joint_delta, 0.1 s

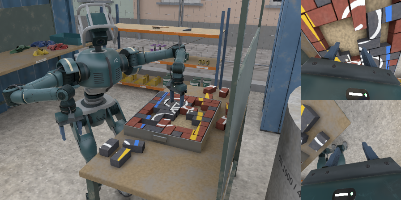R joints 80 73 -70 110 -89 101 37, 407 -360 170, 0 0 -100, 0 -100 0, 68. L joints 110 54 -108 105 -79 85 -42, 452 257 171, 0 0 -100, -100 0 0, 68. Torso joints 361. Base. Camera 1443 -709 811, -72 56 -41, 62 79 0

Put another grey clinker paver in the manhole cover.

R500500500500500501500500 L500501500501499499500500 B489513429
